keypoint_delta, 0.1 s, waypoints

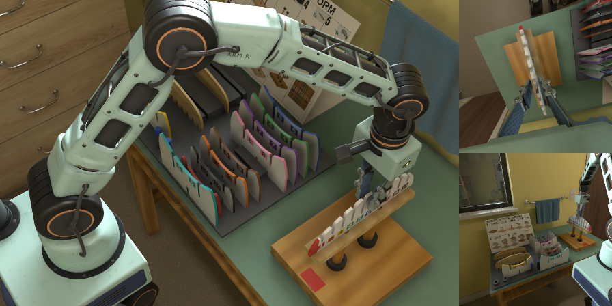R 248 935 610, 0 100 1, -59 -1 81, 20. Base. Camera 1195, -1 80 61, 100 1 0

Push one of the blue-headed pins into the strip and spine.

R500486501500501498500501498 B500500500
